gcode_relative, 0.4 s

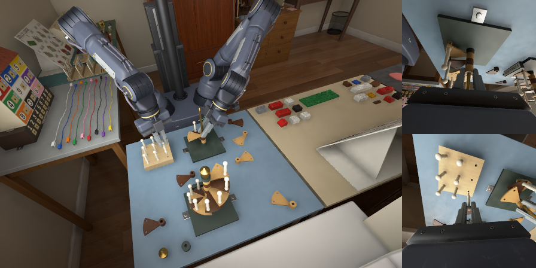R 430 -160 852, 16 6 -98, -34 94 0, 9. L 411 0 821, 5 -60 -80, 100 8 0, 18. Base. Camera 919 -126 1363, -67 16 -72, 32 94 -9

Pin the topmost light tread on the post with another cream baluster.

T1 G91 G1 X0.0 Y0.0 Z0.0 A0.0 B0.0 C0.0 S0.0
T2 G91 G1 X0.1 Y0.0 Z-0.3 A-0.2 B-0.1 C0.0 S31.5
